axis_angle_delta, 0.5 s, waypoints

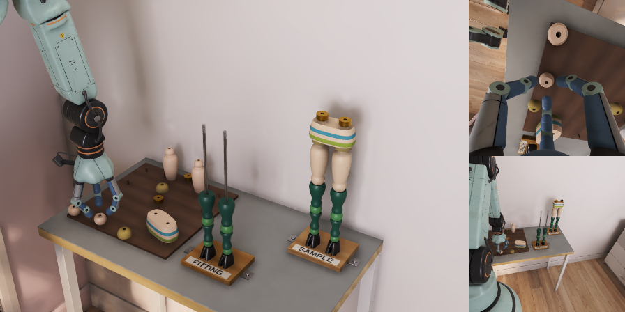R 386 -19 791, 0 0 -100, 100 -9 0, 36, tips 0 -26 147, 22 13 146, -23 13 146. Camera -302 -1070 1620, 65 58 -50, 66 -75 -1

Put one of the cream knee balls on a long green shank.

position: -0.1 0.0 -2.6; gripper: 3.7; thumb: 0.0 -0.1 0.0; index: 0.1 0.0 0.0; middle: 0.0 0.0 0.0
